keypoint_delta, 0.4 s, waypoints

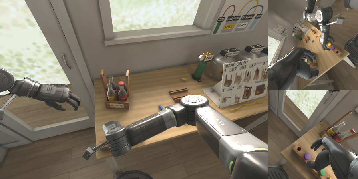R -112 570 219, 0 100 0, -48 0 88, 44, tips 15 17 124, 24 76 125, 6 76 125, -10 40 66, -22 39 59. L -272 396 275, 1 99 16, -98 4 -20, 34, tips 15 -22 124, 24 -71 125, 6 -71 125, -10 -40 66, -21 -39 60. Base. Head -5 46. Camera 655, 0 72 69, 100 0 0

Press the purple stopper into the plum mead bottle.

R501532501497501504501501495t500504500i499498500m500499500r500501499l500500500 L500500500496500499504500501t501500500i500500500m500501500r500500499l499499499 B500501500
